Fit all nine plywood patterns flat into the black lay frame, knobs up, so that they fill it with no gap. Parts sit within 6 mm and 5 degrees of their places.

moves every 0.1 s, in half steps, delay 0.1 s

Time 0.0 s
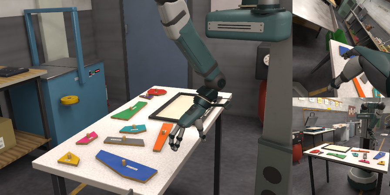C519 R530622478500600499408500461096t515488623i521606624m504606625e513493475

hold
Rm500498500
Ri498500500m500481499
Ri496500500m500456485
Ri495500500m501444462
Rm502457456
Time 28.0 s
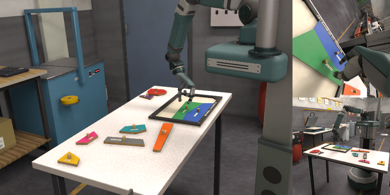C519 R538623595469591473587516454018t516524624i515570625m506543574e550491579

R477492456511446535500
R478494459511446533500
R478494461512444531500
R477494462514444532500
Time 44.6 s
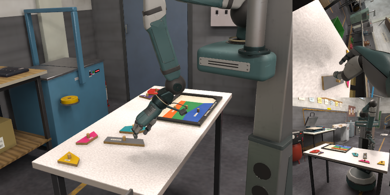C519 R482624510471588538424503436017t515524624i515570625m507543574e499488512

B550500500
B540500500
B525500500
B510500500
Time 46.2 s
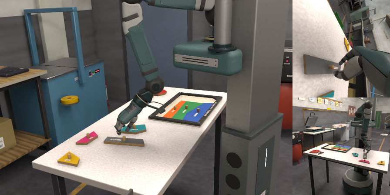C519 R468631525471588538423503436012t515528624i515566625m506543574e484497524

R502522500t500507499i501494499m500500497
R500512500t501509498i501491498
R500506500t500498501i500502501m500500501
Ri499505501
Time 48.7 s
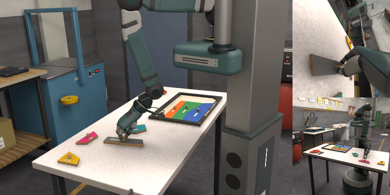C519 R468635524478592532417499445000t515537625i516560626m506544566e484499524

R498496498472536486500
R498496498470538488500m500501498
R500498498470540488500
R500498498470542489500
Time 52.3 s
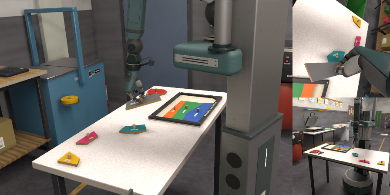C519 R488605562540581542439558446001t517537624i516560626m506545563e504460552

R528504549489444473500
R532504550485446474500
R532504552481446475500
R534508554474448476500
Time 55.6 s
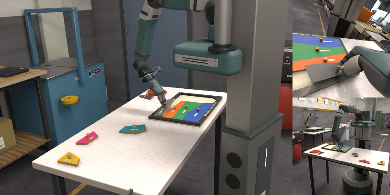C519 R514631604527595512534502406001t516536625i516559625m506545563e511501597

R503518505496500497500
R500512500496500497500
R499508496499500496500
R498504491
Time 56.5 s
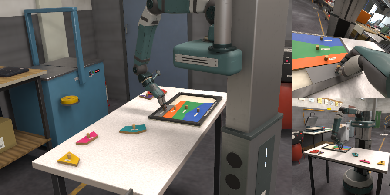C519 R514634604530595510534499406001t516536625i516559625m506545563e510505597

Rt500499500i500499500
Rt500498500i500502500
Rt500496500i500504500
Rt500489499i500511499m500500502
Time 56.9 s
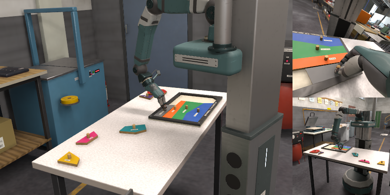C519 R514634603530595510534499406005t516533625i516561625m506545563e510506597

Rt499489500i499510500m500501504
Rt499493500i499505500m500499505
Rm500500506
R500494500i500499500m500499504
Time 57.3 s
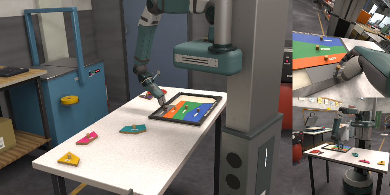C519 R514634603530595510534499406018t516524625i515570625m506545568e510506597

R500484500m500501504
R493468494502500498500m500500502
R479454485509502496500m500500502
R454450474526508495500m500500502
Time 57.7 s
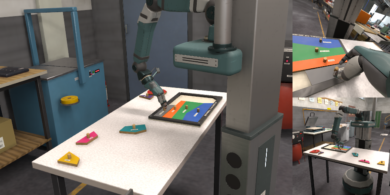C519 R512628602531594512533501406018t516524625i515569625m506545571e509499594

R429462456542518495500m500500502
R419476448550528496500
R423486449551538501500m500499501
R431490457548544506500
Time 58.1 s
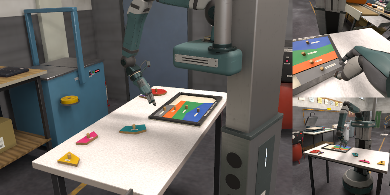C519 R496622593538585536515533407018t516524625i515569625m507544573e500489579

R436492462543548511500m500499501
R442492465538552514500
R445492470535554518500
R449494473530556521500
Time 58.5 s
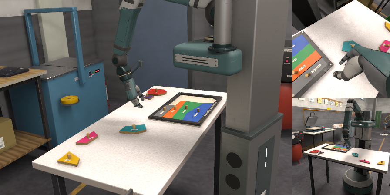C519 R483619584546577544478558422017t516524625i515569625m507543574e496483569

R452494474526558522500
R452494474522558523500
R453494472517558524500
R455496472513560525500
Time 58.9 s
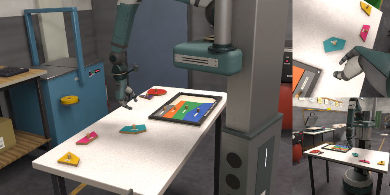C519 R473618577551578536440562449017t516524625i515569625m507543574e495479563

R457496472509560526500
R457498472506560528500
R457498471502560529500
R458498469500558531500
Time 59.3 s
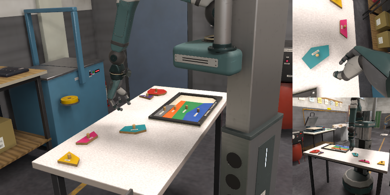C519 R463618571546587518414549485017t516524625i515569625m507543574e495477559

R460500467495558532500
R460502467491558533500
R462504467489556532500
R462506465485554534500
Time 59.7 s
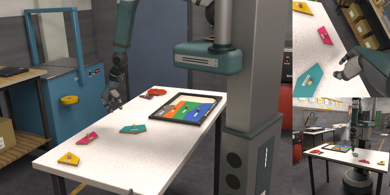C519 R454619563528596496406528522017t516524625i515569625m507543574e494476555

R461506463480552535500
R458508458478550536500
R456510456474550537500
R455512454470546537500
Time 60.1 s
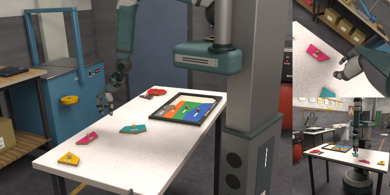C519 R444620554497597475416511553017t516524625i515569625m507543574e491481551

R452516449466544536500
R450518447464538533500
R452520447467530530500
R460520457475520523500
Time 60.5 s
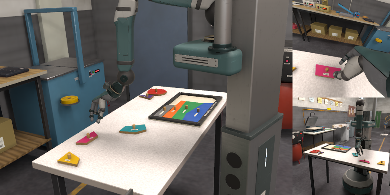C519 R433623542466584457431508572017t516524625i515569625m507543574e486492545

R472520468483512515500
R482518478488506508500
R490514490495504505500
R496508497
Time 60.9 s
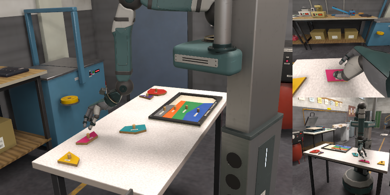C519 R428627537457577452435510575017t516524625i515569625m507543574e484499542

hold
R502500500500500500500
hold
R500500500
R500506500t500507500i500495500
R502516500
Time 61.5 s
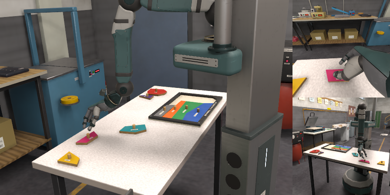C519 R428627537457576452435510575017t516524625i515569625m507543574e484500541

R502526500i500495500
R502534500t499506500i500495500
R502534500t499506500i500495500
R502524500t500506500i501495500
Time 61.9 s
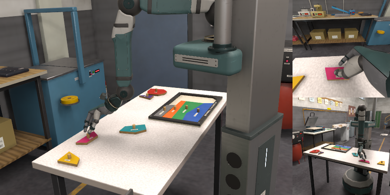C519 R428633537457576452435510575006t515532625i515563626m507543574e483506542

R500512502t500506499i501494500
Rt500503499i500498499
Rt500506498i500495498m500500499
R500502500t501509497i501493497m500500497
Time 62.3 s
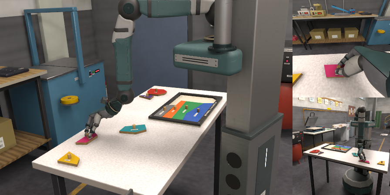C519 R428636537457576452435510575001t515535625i516560625m507543574e482507542

hold
Rt500509497i501493498m500500497
Rm500500497
R500500500502498498500m500500497
R500498500505496497500
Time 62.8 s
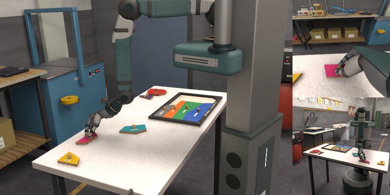C519 R428636537457577452434510575001t515536624i516560625m507544569e482507542

R498496500511488494500t500508498i501492498m500500497
R496496499521478490500t500505499i501494499m500500497
R495496497527470487500t500504499i501495499
R495494495533464487500i500496499
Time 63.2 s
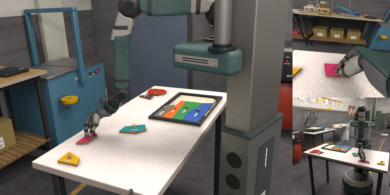C519 R428635537469585458425505566001t515536625i516560626m507544566e483504541

R495496495535460487500m500500501
R495496495534460485500
R495496495532460484500
R495496495532458486500
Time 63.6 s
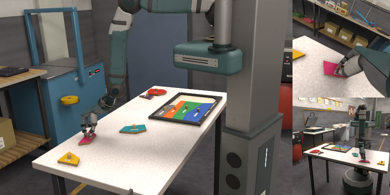C519 R428635537488596475409500541001t515536625i515560626m507544567e483500540

R495496495533456491500
R497498493532456493500
R499498494532456494500
R499500494531456496500
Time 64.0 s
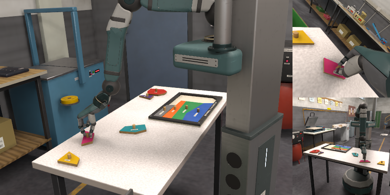C519 R427635536499600496400499510001t515536625i515560626m507544567e483499538

R500500492531456498500
R502500492532456503500
R503500495531456507500
R505502495533456509500
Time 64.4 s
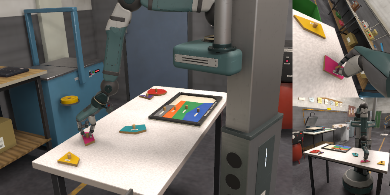C519 R427635536495598519403499477001t515536625i515560626m507544567e483499536

R506502493531460509500
R503502495529466510500
R503502496523474509500i501495498
R502500498515484507500
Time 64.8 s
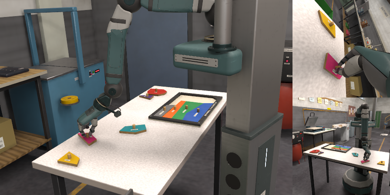C519 R428635536481592535412500453001t515536625i515560626m507544567e483500534

R502500498507492504500i501494498
hold
R500500500t500505498
Rm500500499
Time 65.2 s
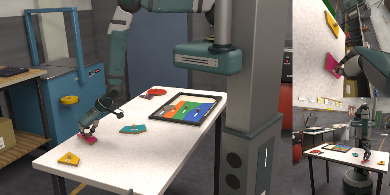C519 R428635536478590538414500450001t515536625i516560625m507544567e483500534

Rt500506498
R500494500
R500484500
R500466500i501494498m500500499
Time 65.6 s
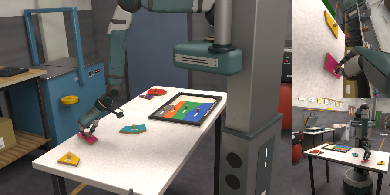C519 R428633535478590537413500450001t515536624i516560625m507544566e483499534

R500446500
R509432514500502500500
R527424536500506500500t501507498m500501499
R544436560500512500500i501493498
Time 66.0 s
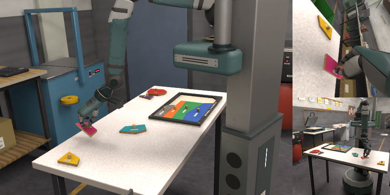C519 R430620539479590538412500452001t515536624i516560625m507544565e487486535

R558458582500518500500t501508498m500501499
R568482592500522500500i501492498m500500498
R574492595500522500500
R576498594500524500500
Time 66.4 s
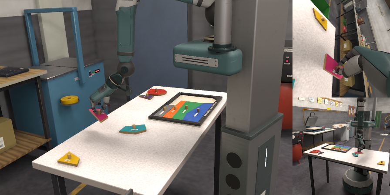C519 R444614556484590541406499465001t515536624i516560625m507545564e491478546

R579500592500524498500
R581500593500526498500
R581500591502526500500
R581500589502526500500
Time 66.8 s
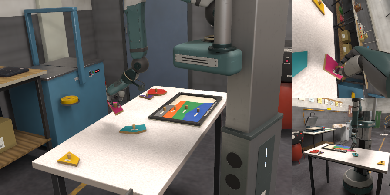C519 R460614575492590543401499483001t515536624i516559625m507545563e495477560

R584500587500528500500
R586500588500530500500
R588500586500530498500
R591500583500530498500
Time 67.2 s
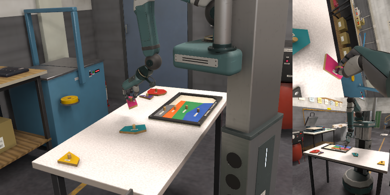C519 R478614592501590543400500504001t515536624i516559625m507545563e502477575

R591500581502532500500
R591500581502532500500
R594500579500532498500
R596500578500532498500
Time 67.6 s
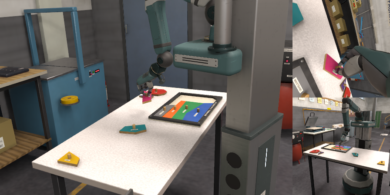C519 R497614608511590542404500527001t515536624i516559625m507545563e514478589

R598500576502534500500
R597504574502534500500
R598508570500532498500
R589512562500528498500
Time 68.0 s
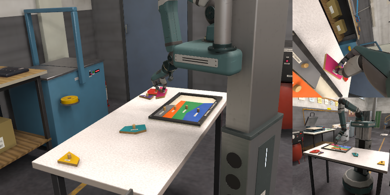C519 R517615624521590538413499549001t515536624i516559625m507545563e528479600

R575518551500524498500
R555522538500518500500
R538522524500512500500
R522520513
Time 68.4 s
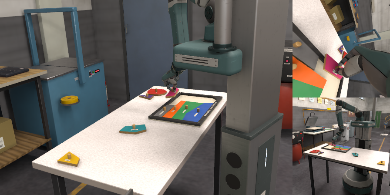C519 R529620632526590535421500561001t515536624i516559625m507545563e537483607

R511514506
R504508503
R502504502500500500500
hold
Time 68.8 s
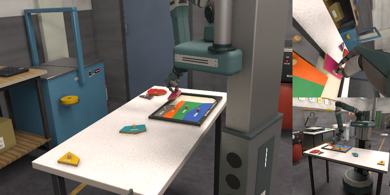C519 R531622633527590535421500562001t515536624i516559625m507545563e538485608

R500500500
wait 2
R500510500502500500500
R502520500504498501500
R502528500
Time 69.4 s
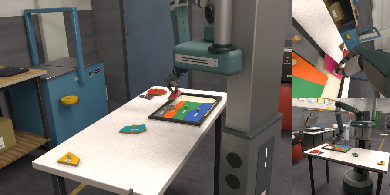C519 R531623633527590535421499562001t515536624i516559625m507545563e538488609

R500528500
R498522500500500500500
R496514501
R495508503
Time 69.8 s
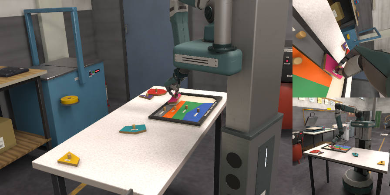C519 R531628633527589536421499561001t515536624i516559625m507545563e537493610

R495506503
R496506501
R498510500
R502516500
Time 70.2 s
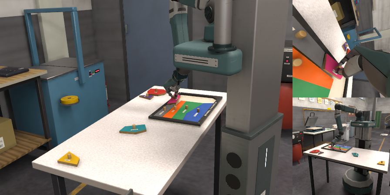C519 R530630633527589536421499561001t515536624i516559625m507545563e536494611

R505520503
R504518503
R500514500
R496506499
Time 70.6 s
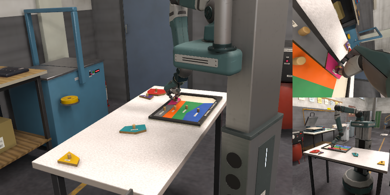C519 R530634634527589536421499561001t515536624i516559625m507545563e536498612

R495500495500500502500
hold
R498500498
R498500498
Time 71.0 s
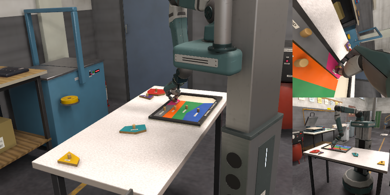C519 R530634633526589536421498561001t515536624i516559625m507545563e536498611

hold
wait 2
R500500500t501504499i500496499
Rt501500500i500499500
Rt500498500i500502500
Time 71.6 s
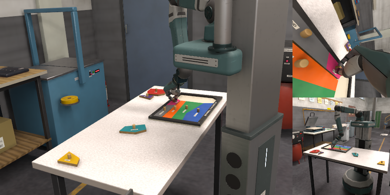C519 R529634633526590536421498561002t515535624i515560626m507545563e536498611

Rt500496500i500504500
Rt500489500i500510500m500500502
Rm500499505
Ri499505500m500499504
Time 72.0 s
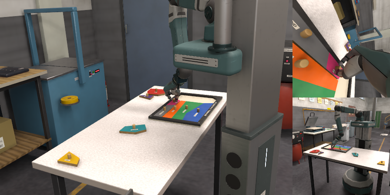C519 R529634633526590536421498561014t515527625i515568626m507544565e536498611

Rt501498500i500501500m499499507
Rm499500506
Rm499500506
R500494500m500500502
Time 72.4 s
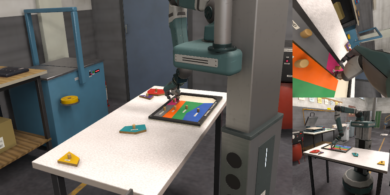C519 R529634633526590536421498561017t515524625i515570626m506543573e536498611

R500484500m500500502
R496472507
R491460523500498498500
R482460547501494494500
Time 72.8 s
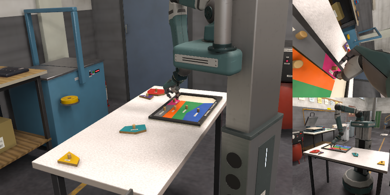C519 R528628635526589536421499561017t515525625i516570626m506543574e536492610

R470472575504490493500
R462484594506488489500
R460494600509484488500
R459498600509484486500
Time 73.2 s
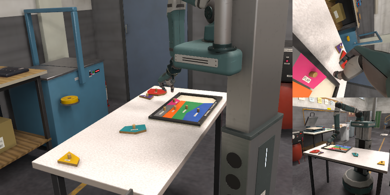C519 R521624653529586543415502553017t515525625i516570626m506543574e536489609

R459498600509482486500
R458498602511482486500
R459502600511484488500
R461504590508486489500
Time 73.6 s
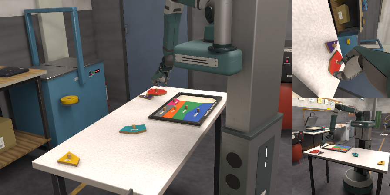C519 R513624675532579552410508543017t515525625i516570626m506543574e535495610

R465506577506490491500
R473508560505492495500
R481510543503496496500
R488510526502498498500
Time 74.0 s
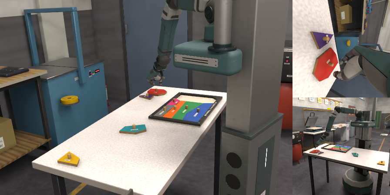C519 R507626689533576556408512538017t515525625i516570626m506543574e534503612

R493508513
R497508504
hold
hold
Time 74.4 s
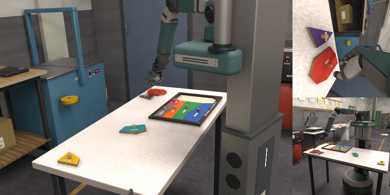C519 R506627691533575557408511538017t515525625i516570626m506543574e534506612

hold
R500510500t500506500i500494500
R500520500
R500532500i500494500
R498536500t500505500i500493500
